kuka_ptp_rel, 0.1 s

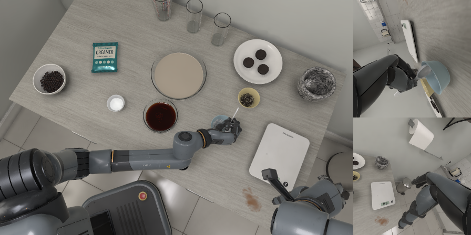R joints 92 45 -67 84 -113 80 -121, 619 3 406, 0 0 -100, 100 0 0, 96, tips 17 -13 122, 29 106 123, 6 107 125, -18 107 121. L joints -4 12 -18 90 -41 -22 -22, 608 259 84, 67 62 -41, -66 75 5, 0, tips 17 -40 123, 24 -56 124, 6 -54 123, -14 -43 57. Torso joints 716. Camera 364 108 1053, 6 23 -97, 95 -32 -1

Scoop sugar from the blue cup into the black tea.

R: PTP_REL {A1 0.04, A2 -0.06, A3 -0.01, A4 -0.04, A5 -0.01, A6 0.04, A7 0.02}
L: PTP_REL {A1 0.05, A2 0.18, A3 -0.18, A4 -0.05, A5 0.27, A6 -0.41, A7 -0.37}
